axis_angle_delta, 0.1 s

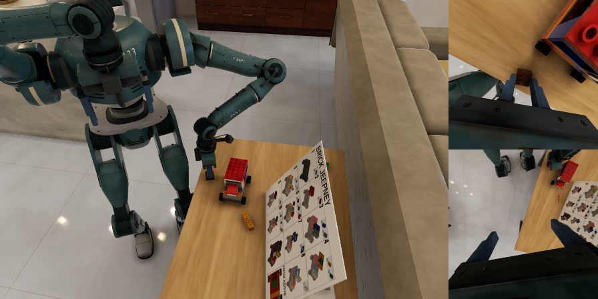R 416 15 505, 0 0 -100, 0 100 0, 110. L 235 236 34, 0 0 -100, 98 -18 0, 30. Base. Camera 1013 58 929, -68 21 -70, 32 95 -3

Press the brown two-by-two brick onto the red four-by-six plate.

right position: 0.0 0.0 0.0
left position: 0.0 -0.1 -0.2; rotation: -0.34 -0.08 0.94 0.1
base: 0.0 0.0 0.0
